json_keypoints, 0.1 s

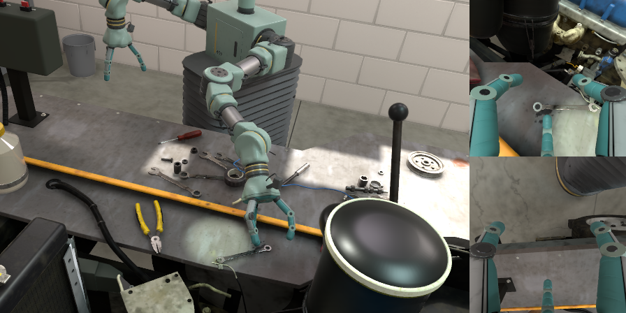R 507 -107 121, 0 0 -100, 0 100 0, 142, tips 0 -82 147, 71 41 147, -71 41 147. L 581 729 36, 37 71 -59, 84 1 54, 93, tips 0 53 147, 46 -26 147, -49 -29 146. Camera 1146 1161 796, -56 -57 -60, -75 65 9
{"right": {"points": [507.5, -107.0, 241.1, 507.1, -188.2, 121.2, 507.4, -26.1, 121.0], "thumb": [0.0, -81.8, 146.7], "index": [70.7, 40.8, 146.7], "middle": [-70.7, 40.8, 146.7]}, "left": {"points": [535.7, 643.4, 107.3, 627.9, 729.9, 67.1, 533.1, 728.5, 5.5], "thumb": [0.0, 53.3, 146.9], "index": [46.0, -26.2, 146.6], "middle": [-49.3, -29.4, 146.1]}}

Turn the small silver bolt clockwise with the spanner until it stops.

{"right": {"points": [507.9, -106.6, 240.9, 507.4, -187.7, 120.9, 507.9, -25.6, 120.9]}, "left": {"points": [536.2, 643.4, 103.0, 627.6, 729.8, 62.1, 533.9, 728.4, 1.6], "thumb": [0.0, 50.3, 146.9], "index": [44.0, -25.2, 146.6], "middle": [-47.2, -27.5, 147.2]}}
